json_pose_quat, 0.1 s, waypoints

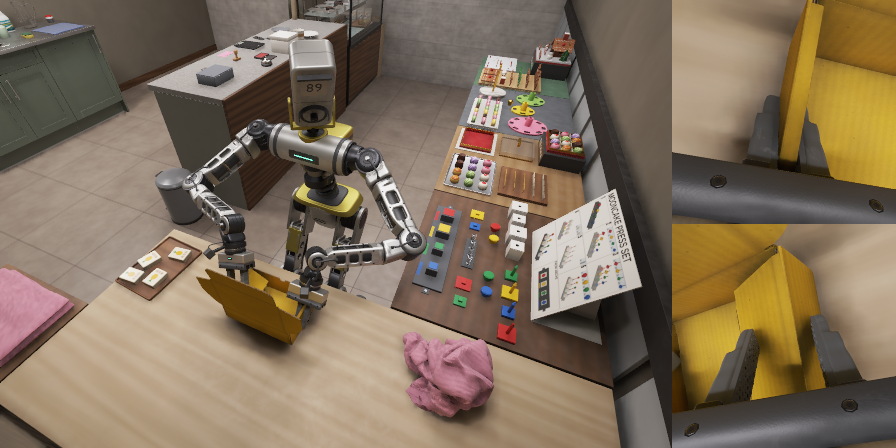R 533 -1 912, 52 33 -79, 5 -93 -36, 43. L 526 214 873, 58 3 -81, 4 -100 0, 9. Base. Camera 943 540 1780, -65 -32 -69, -45 89 0
{"right": {"position": [0.533, -0.001, 0.912], "rotation": [0.181, -0.946, 0.025, -0.269], "gripper": 0.043}, "left": {"position": [0.526, 0.214, 0.873], "rotation": [0.007, -0.952, -0.019, -0.306], "gripper": 0.009}, "base": [0.000, 0.000, 0.000]}

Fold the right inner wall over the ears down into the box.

{"right": {"position": [0.537, 0.001, 0.897], "rotation": [0.072, -0.960, -0.006, -0.269], "gripper": 0.039}, "left": {"position": [0.525, 0.216, 0.851], "rotation": [0.009, -0.946, -0.021, -0.323], "gripper": 0.008}}
